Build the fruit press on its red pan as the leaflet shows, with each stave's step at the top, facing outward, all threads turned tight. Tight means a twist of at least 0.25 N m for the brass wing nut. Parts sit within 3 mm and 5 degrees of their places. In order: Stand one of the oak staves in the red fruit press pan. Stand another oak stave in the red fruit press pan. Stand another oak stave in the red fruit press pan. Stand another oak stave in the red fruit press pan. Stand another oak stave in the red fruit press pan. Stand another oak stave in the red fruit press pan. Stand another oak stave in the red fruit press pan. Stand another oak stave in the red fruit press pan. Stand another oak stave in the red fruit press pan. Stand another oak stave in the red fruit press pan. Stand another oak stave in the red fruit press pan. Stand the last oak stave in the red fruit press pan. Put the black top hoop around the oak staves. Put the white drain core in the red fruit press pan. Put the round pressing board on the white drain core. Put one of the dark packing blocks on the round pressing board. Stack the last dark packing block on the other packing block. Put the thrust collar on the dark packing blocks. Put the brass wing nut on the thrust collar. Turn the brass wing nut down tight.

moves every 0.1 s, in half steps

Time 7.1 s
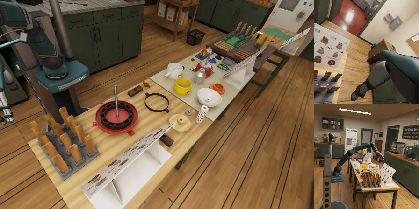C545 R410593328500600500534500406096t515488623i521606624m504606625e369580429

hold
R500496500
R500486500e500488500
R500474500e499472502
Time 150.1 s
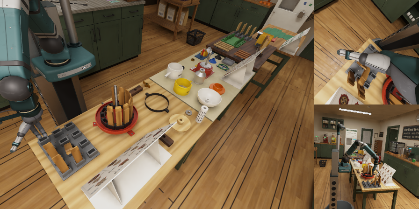C545 R413645330545580460441560554034t603525589i523572601m505575607e387540411

Rt500472498
Rt499490500
Rt493496506
Rt489516512
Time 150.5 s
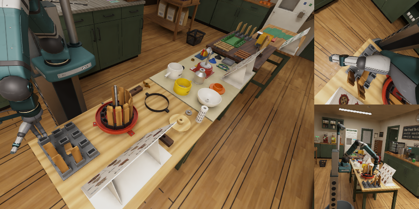C545 R413645330545580460441560554050t599509592i523572601m505575607e387540411

Rt488524511
Rt490524508
Rt489524505
Rt489520503
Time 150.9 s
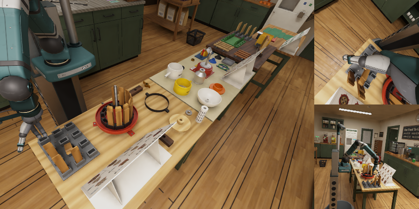C545 R413645330545580460441560554021t586538602i523572601m505575607e387540411

hold
Rt495508500
Rt498504499
hold
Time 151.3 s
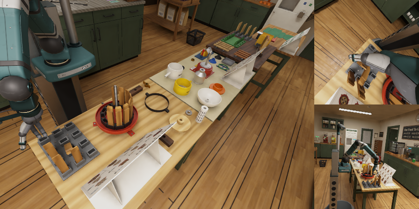C545 R413645330545580460441560554010t579549602i523572601m505575607e387540411

Rt501500500
Rt501499500
Rt503499498
Rt502497500
Rt502498500
Rt501499500
Rt501498500
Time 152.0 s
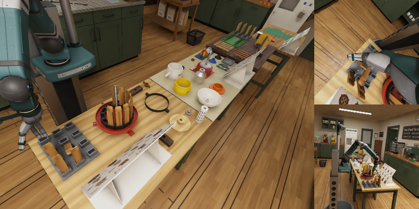C545 R413645330545580460441560554012t583547602i523572601m505575607e387540411

Rt502498500
Rt502498500
Rt501498500
Rt501498500
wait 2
Rt508476498
Rt509472497
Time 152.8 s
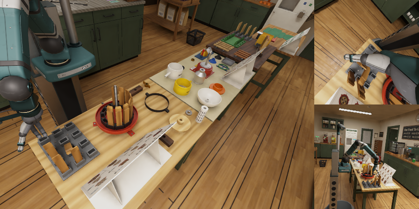C545 R413645330545580460441560554027t590532601i523572601m505575607e387540411

Rt507472496
Rt501474497
Rt496473498
Rt495472496
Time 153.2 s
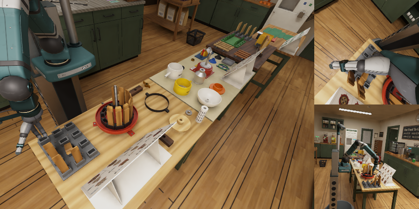C545 R413645330545580460441560554061t591498598i523572601m505575607e387540411

Rt492473495
Rt491481498
Rt488489503
Rt486494507
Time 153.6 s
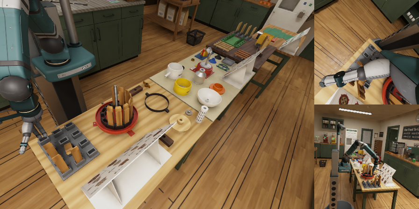C545 R413645330545580460441560554084t579475598i523572601m505575607e387540411

Rt485496508
Rt483497509
Rt494498502
Rt486504509
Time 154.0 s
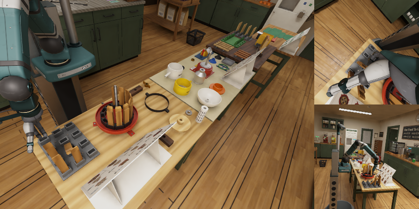C545 R413645330545580460441560554086t564473606i523572601m505575607e387540411

Rt486513512
Rt484514512
Rt487522511
Rt488528509
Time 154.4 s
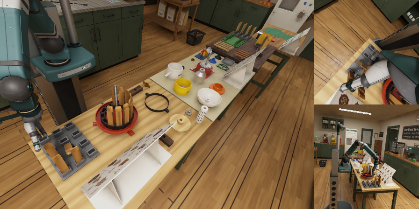C545 R413645330545580460441560554067t545492622i523572601m505575607e387540411

Rt486528506
Rt487528503
Rt488527500
Rt489526497
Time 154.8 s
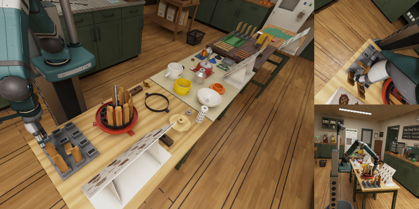C545 R413645330545580460441560554036t530523626i523572601m505575607e387540411

Rt490526494
Rt491519494
hold
hold
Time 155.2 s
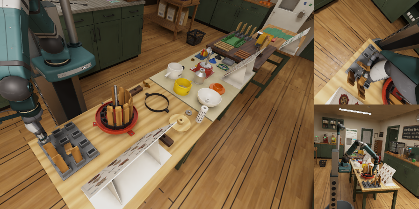C545 R413645330545580460441560554010t518550620i523572601m505575607e387540411

hold
Rt500501500
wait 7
R501518498
R502536497
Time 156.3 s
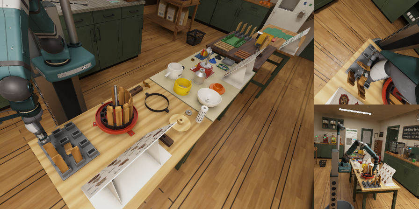C545 R413646330545580460441560554008t518551620i523572601m505575607e387541410

R502546497
R502544497
R500540500
R500534500
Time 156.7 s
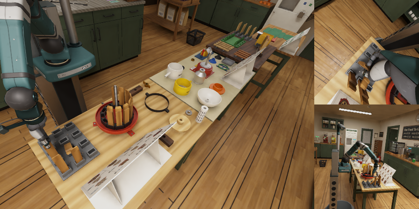C545 R413655329545580460441560554008t518551620i523572601m505575607e389544406

R500520500
hold
R499500502
hold
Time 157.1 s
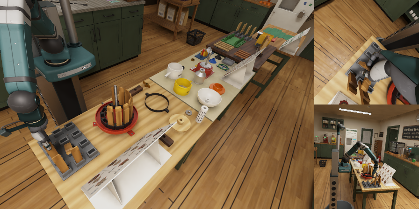C545 R413658329545580460441560554008t518551620i523572601m505575607e389545405

Rt502511494
Rt503512493
hold
Rt503511492
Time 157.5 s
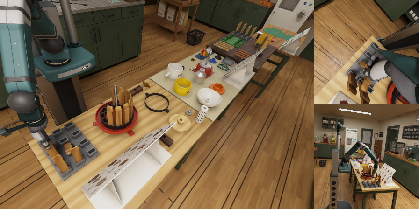C545 R413658329545580460441560554003t519557617i523573601m505576607e389545405

Rt503515487
hold
hold
Rt503514489
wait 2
R500482500
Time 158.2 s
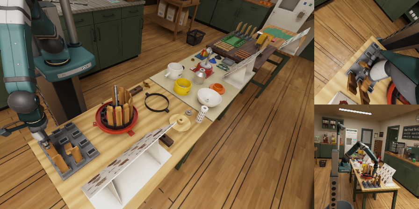C545 R413658329545580460441560554003t519558615i523574600m505577606e389545405

R500468500
R500472500
hold
hold
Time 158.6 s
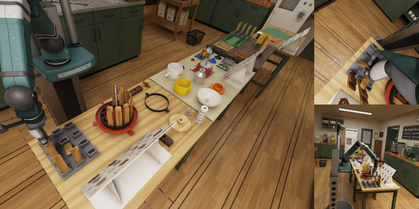C545 R413654329545580460441560554003t519558615i523574600m505577606e389543407

hold
R500498500
hold
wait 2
R500476500
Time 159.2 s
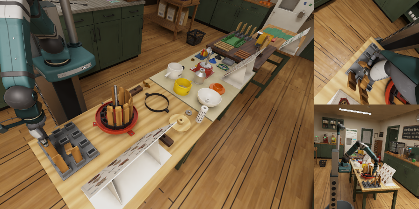C545 R413653329545580460441560554003t520558615i523574600m505577606e389543407

R500448500
R500416500
R502402505500492500500
R511408522500462500500
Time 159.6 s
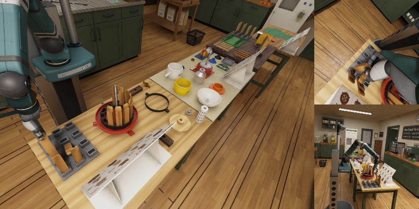C545 R413639329545580460440560553003t519559614i523576601m505577607e387539413

R519432540500432500500
R525464553500410500500
R525488558500402500500t504513490
R524500559500398500500
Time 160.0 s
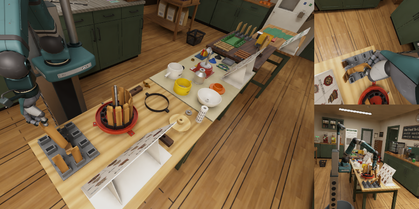C545 R418629339559580486422560518003t519559614i523576601m505578607e385534422

R523502561500396500500
R521500560500394500500
R520500557502394501500
R519500556502394501500
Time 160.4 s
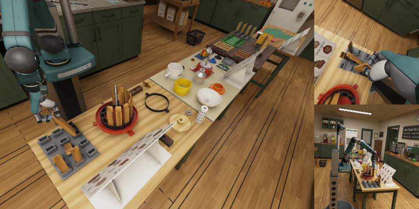C545 R423630354550580534434560455003t520559614i523576601m505577607e385532427

R517500555500392500500
R517500555500392500500
R516502553500390500500
R517502551500390500500
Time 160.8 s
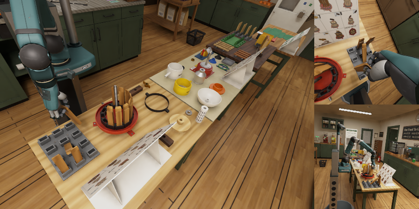C545 R425630367512580559484560422003t520559614i523576601m505577607e386531431

R516500548500388500500
R517500547500386500500
R518502545500386500500
R518502545502384501500
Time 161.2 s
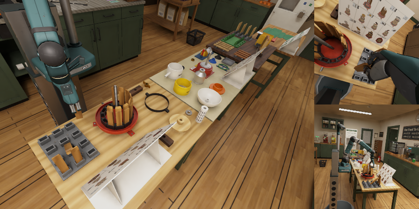C545 R427630376466580549545560434003t520559614i523576601m505577607e387530434

R521500544502384501500
R524500543500382500500
R525500542500382500500
R526500543500382500500
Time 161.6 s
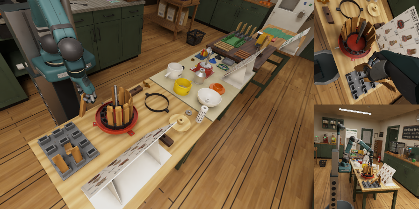C545 R430630383441580508579560489003t520559614i523576601m505577607e388529439

R528500544500380500500
R530500545500380500500
R532502546502380501500
R533502546502380501500
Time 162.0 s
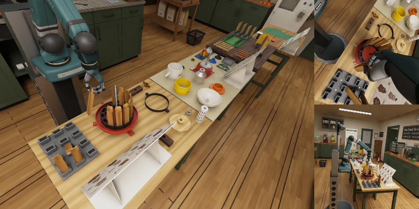C545 R437631391455580460560560553003t520559614i523576601m505577607e387528444

R533502546500380500500
R534500549500380500500
R535500552500382500500
R534502554500382500500
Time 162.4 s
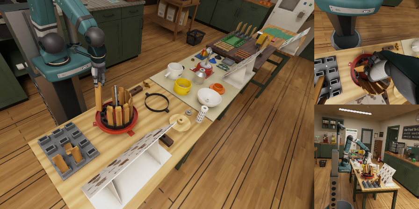C545 R446631400500580440500560580003t520559614i523576601m505577607e385527449

R533502555500384500500
R529508553500392500500
R525518549500406500500
R517532530500438500500
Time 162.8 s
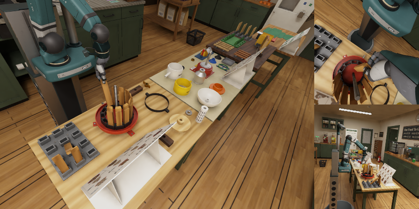C545 R454633412542580456445560558003t520559614i523576601m505577607e382527452

R507542513500472500500
R501532503
hold
hold
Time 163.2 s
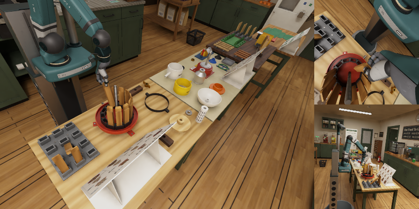C545 R455639414547580462438560550003t520559614i523576601m505577607e385527451

hold
hold
R503500499503500506500
R504500500506500515500
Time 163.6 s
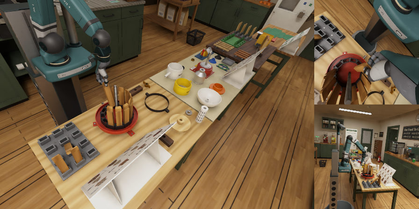C545 R455639414547580462438560551003t520559614i523576601m505577607e386527451

R506502501508502518500
R506502501508502518500
R506502501508502518500
R508504502508500518500
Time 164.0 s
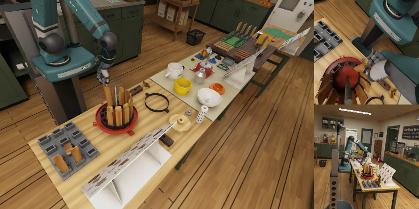C545 R456639414534588467431548555003t520559614i523576601m505577607e393529448

R508506502508500518500
R506506501506502517500
hold
R500502500501500503500
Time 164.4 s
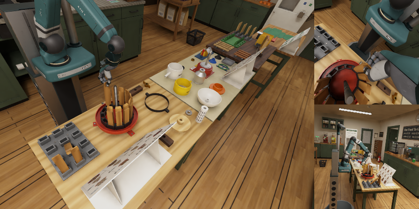C545 R457641414524592470427537557003t520559614i523576601m505577607e400531445

hold
R500500500
hold
hold
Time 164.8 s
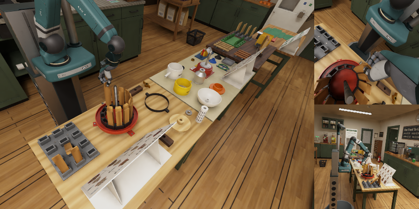C545 R457641415524592470427537557003t520559614i523576601m505577607e400531445

R496510502
R495520504
R498526503
R500524500
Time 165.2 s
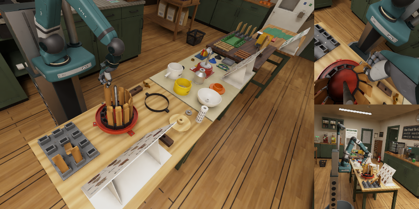C545 R456644415524592470427537557003t520559614i523576601m505577607e402532444

R499524493
R501524487500502500500
R502526485500504500500
R501526489
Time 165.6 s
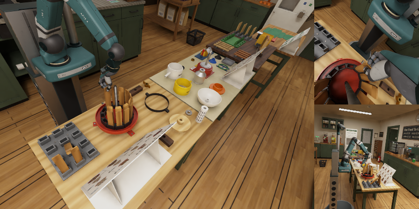C545 R457649413524592470427537558003t520559614i523576601m505577607e405533442

R500518496500502500500
hold
hold
Rt498498503
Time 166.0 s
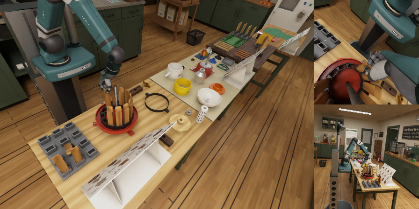C545 R456651412523592470428537558003t521559614i523576601m505577607e407534441

Rt495493505
Rt494493505
Rt494492504
R500500500t499497502
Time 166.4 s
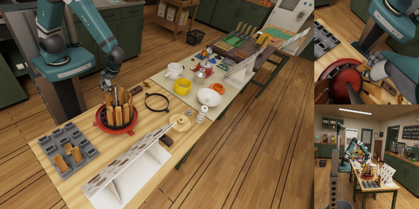C545 R457652412524592470428537558009t514550620i523573601m505575607e407534441

Rt502500500
Rt504503499
hold
hold
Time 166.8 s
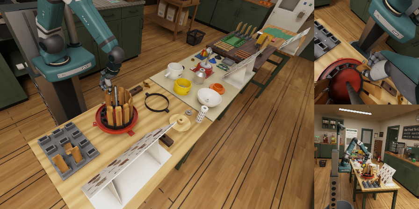C545 R457652412524592470428537558007t517552620i523573601m505575607e407534441

R500474500
R500446500500502500500
R498412495497508501500
R494396485495522502500
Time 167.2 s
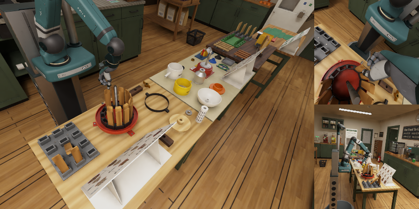C545 R456639412522592468430538561007t518553620i523573601m505575607e401532444

R486410467488556505500
R478438449480590507500
R474476437477612508500
R472498436476618510500
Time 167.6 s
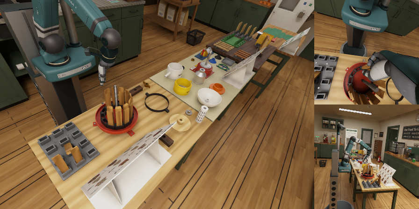C545 R451628402497588452468545584007t518553620i523573601m505575607e396530443

R472510440476620510500
R472510443477620508500
R473512446479620509500
R472510448481622510500
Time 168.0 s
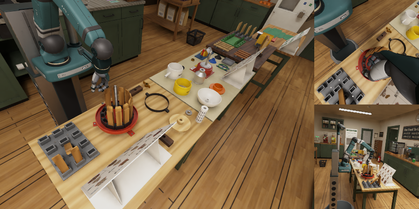C545 R443630390452579462536558573007t518553620i523573601m505575607e399533436

R476510449481622510500
R476510452481620510500
R478512453482620508500
R478512453483620509500
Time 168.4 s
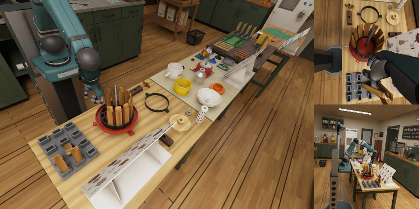C545 R437632380431571512572569506007t518553620i523573601m505575607e399535429

R484512452485620510500
R485512453485620510500
R489512450486618508500
R489512450486616508500
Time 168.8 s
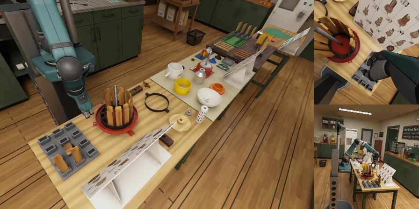C545 R434634371456570556545571446007t518553620i523573601m505575607e397537422

R490514448486616508500
R492514445489616507500
R493514443489612507500
R494514441490612506500
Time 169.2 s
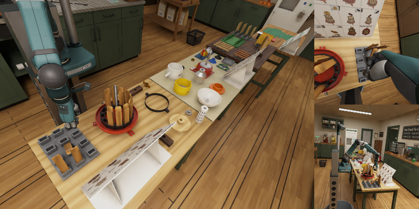C545 R434637360504574567486567427007t518553620i523573601m505575607e395539417

R493512439490612506500
R493512439490610506500
R491514435491610504500
R489514434491610504500
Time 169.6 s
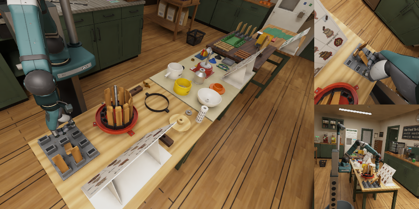C545 R434640346546579541434561456007t518553620i523573601m505575607e394541413

R487514433494608503500
R486514432494608503500
R485514429492608502500
R482512430493606501500
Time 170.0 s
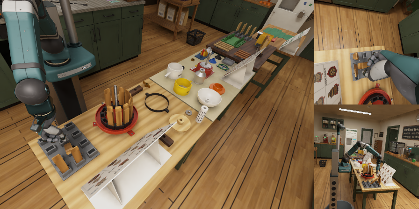C545 R431643330559581495420559512007t518553620i523573601m505575607e394544408

R480512434493602501500
R482516439496594500500
R485536457496566500500
R490558476498538499500
